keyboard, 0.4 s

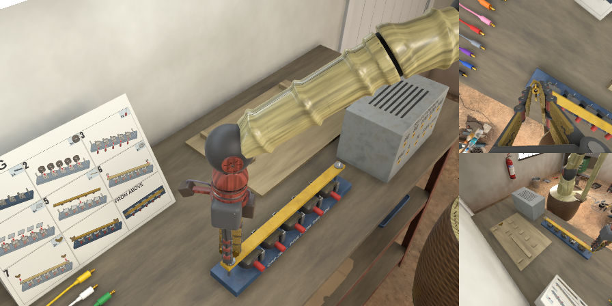R -1 779 560, 0 100 0, 18 0 98, 15. Base. Camera 1740, 0 67 74, 100 0 0

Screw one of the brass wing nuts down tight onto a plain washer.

> f8 x6
